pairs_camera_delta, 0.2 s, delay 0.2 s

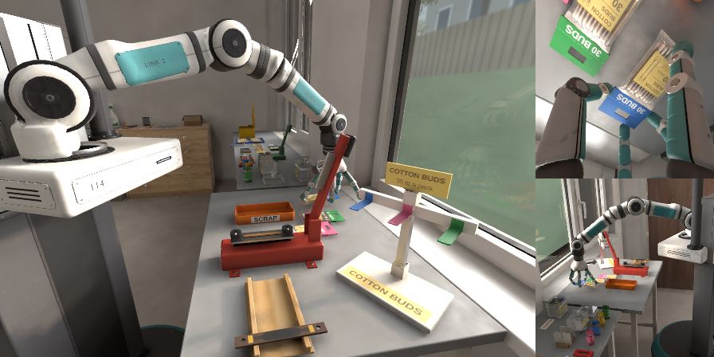R 226 56 896, 5 94 34, 12 -34 93, 68, tips 0 -41 147, 99 -32 140, 26 38 147, -23 31 146, -97 -32 141. Base. Camera 386, -2 -95 -32

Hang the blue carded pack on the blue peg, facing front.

position x=+4 y=-36 z=-83 rotation rx=+6.2 ry=-0.1 rz=-12.9 grip=-14 thumb thumb_x=+0 thumb_y=+5 thumb_z=-1 index index_x=+4 index_y=-1 index_z=-3 middle middle_x=-3 middle_y=-7 middle_z=-1 ring ring_x=+0 ring_y=+0 ring_z=+0 little little_x=+0 little_y=+0 little_z=+0 | base forward=+0 left=+0 turn_left=+0.0
